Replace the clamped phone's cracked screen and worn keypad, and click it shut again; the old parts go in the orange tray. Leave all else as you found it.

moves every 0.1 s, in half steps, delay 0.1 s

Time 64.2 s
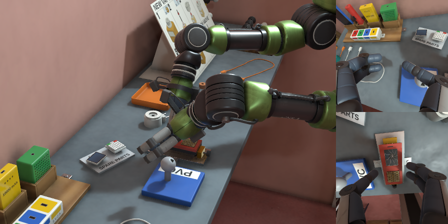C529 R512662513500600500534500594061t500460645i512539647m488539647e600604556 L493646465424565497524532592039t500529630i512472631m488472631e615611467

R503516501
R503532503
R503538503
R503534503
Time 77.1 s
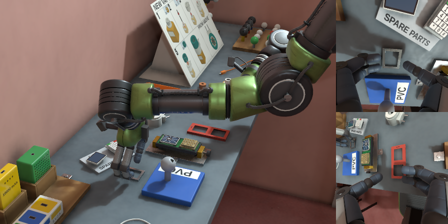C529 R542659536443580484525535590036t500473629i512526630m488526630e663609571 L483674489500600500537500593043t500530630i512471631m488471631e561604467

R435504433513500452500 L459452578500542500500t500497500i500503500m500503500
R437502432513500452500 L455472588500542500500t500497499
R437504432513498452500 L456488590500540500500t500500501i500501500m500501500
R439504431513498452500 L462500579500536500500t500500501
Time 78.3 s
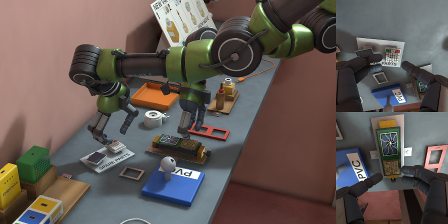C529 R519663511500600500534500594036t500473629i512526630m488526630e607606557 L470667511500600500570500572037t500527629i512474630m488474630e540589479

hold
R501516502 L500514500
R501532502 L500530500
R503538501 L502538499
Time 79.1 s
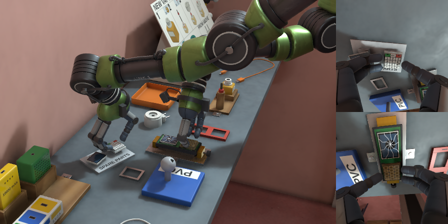C529 R518669511500600500534500594036t500473629i512526630m488526630e606606556 L470673511500600500570500572037t500527629i512474630m488474630e537586480

Rt500504500i500496500m500496500 Lt500496500i500504500m500504500
Rt500512500i500488500m500488500 Lt500489500i500512500m500512500
Rt500512500m500488500 Lt500489500i500512500m500512500
Rt500501500i500499500m500499500 Lt500499500i500501500m500501500
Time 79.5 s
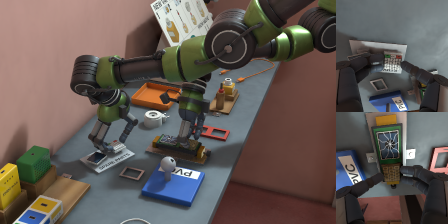C529 R518669511500600500534500594028t500477630i512522630m488522631e606606556 L470673511500600500570500572029t500523629i512477631m488477631e536585480

Rt500501498i500498498m500498498 Lt500500498i500499498m500499498
Rt500502497i500498497m500498497 Lt500499498i500500498m500500498
Rt500506497i500495498m500495498 Lt500496499i500503499m500503499
R502496499i500494498 L504494500
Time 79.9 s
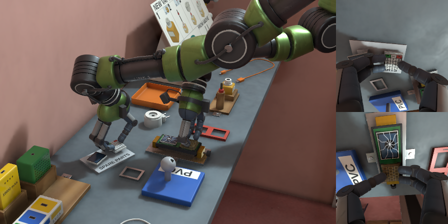C529 R518669511500600500534500594023t500480629i512520631m488520631e606606556 L470673511500600500570500572023t500520628i512480630m488480630e536585480

R502490499t500507498m500494498 L504490500i500504499m500504499
R502484499t500507497 L504484500t500495498
R503478501i500493497m500493497 L503476501i500504499
R504474500t500508496 L504472500t500494497m500504498
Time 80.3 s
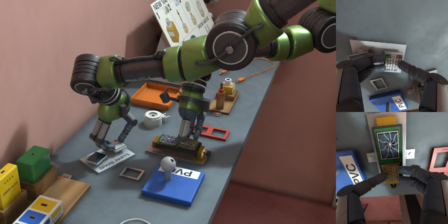C529 R518668511500600500534500594022t500480629i512520631m488520631e606606556 L470672511500600500570500572022t500520629i512481630m488481630e537586480

R504472500 L504470500i500505498m500505498
R503476501 L504476500t500493496
hold
hold
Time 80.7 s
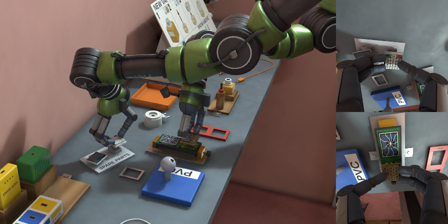C529 R519665511500600500534500594022t500480629i512520631m488520631e606606557 L470668511500600500570500572022t500520629i512481630m488481630e539588479

hold
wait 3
L503496503
hold
hold
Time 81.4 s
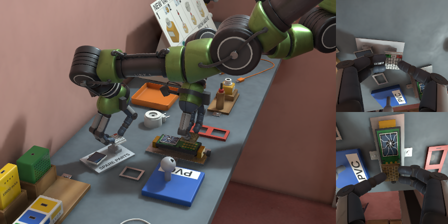C529 R518664511500600500534500594022t500480629i512520631m488520631e606606557 L470668511500600500570500572022t500520629i512481630m488481630e539588479

R494488524497500510500 L503498501
R485478551496500519500 L507496502
R474472587493500531500 L526488501504494505500
R464472613494500539500 L554478501506486510500
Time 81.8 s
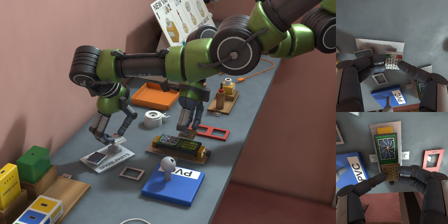C529 R517662515495600499534503594022t500480629i512520631m488520631e608607558 L470667511500600500570500572022t500520629i512481630m488481630e539588479

R459476627493500543500 L588474500510478515500
R457480633497500546500 L613472499514472518500
R456486635498500546500 L634476497515468516500
R453492638503502542500 L645482497514466509500
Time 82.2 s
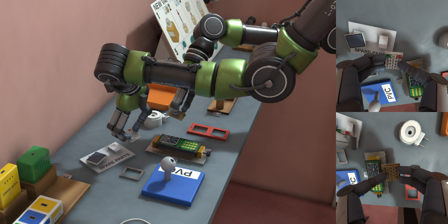C529 R509659534472596495532514594022t500480629i512520631m488520631e616610564 L483664512492600505561501579022t500520629i512481630m488481630e557601475

R449496640508502525500 L649490498510466498500
R445502641512504504500 L648498500508466488500
R441504641514502486500 L631506501504468481500
R441510641514502475500 L610514500502472482500
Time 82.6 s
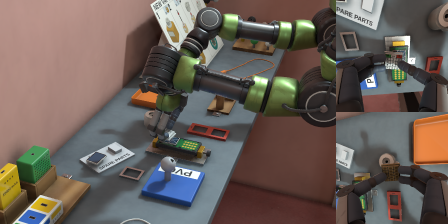C529 R501658556461592498531515594022t500480629i512520631m488520631e616610569 L505662511491599509545496589022t500520629i512481630m488481630e583611469

R442514638512502470500 L575522501499480486500
R446520632509502469500 L546528502
R454524614506502472500 L522524500
R465524591504502477500 L510516498
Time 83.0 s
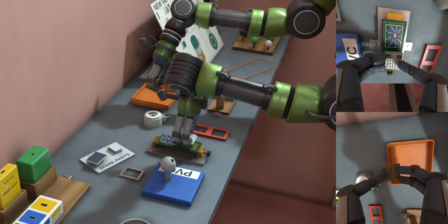C529 R492661578475597504533504594022t500480629i512520631m488520631e599603575 L517666512497600508535494593022t500520629i512481630m488481630e595612466

R479518557
Lt500492496i500506498m500506498
R500502511501500497500
R501498504502500499500
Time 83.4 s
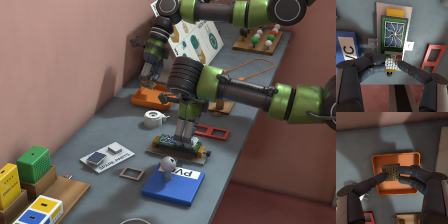C529 R488664588483598505534501594022t500480629i512520631m488520631e587596580 L518667512497600508535494594022t500520629i512481631m488481631e596612465

hold
R502500499
hold
hold
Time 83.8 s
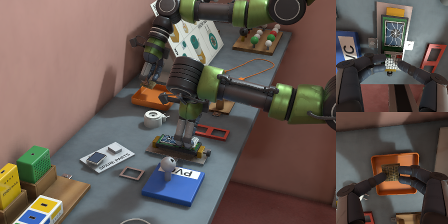C529 R488664588484598506534500594022t500480629i512520631m488520631e586596581 L518667511497600508535494594022t500520629i512481631m488481631e596612465

L500500500
R503498497
hold
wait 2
R504522500 L502502499
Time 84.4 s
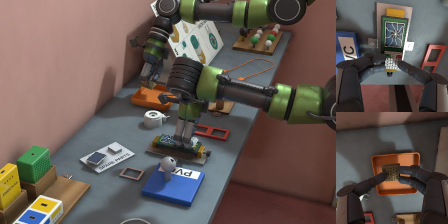C529 R488664588484598506534500594022t500480629i512520631m488520631e587596581 L518668511497600508535494594022t500520629i512481631m488481631e596612465

R504544500 L504506499
R506560500 L504508499
R504556500t500506497i500495498m500495498
R502540499t500502499i500498499m500498499 L503504497
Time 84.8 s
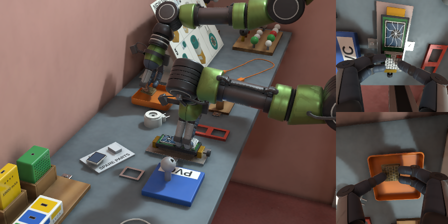C529 R489671588484599506534500594022t500480629i512520631m488520631e586595581 L518669511498600508535494594022t500520629i512481631m488481631e596612465

Rt500499500i500501500m500501500 L502502495
R502508499t500498500i500502500m500502500 L503500492
Rt500496500i500504500m500504500 L505500492499500498500
Rt500492500i500507500m500507500 L504502494492500497500
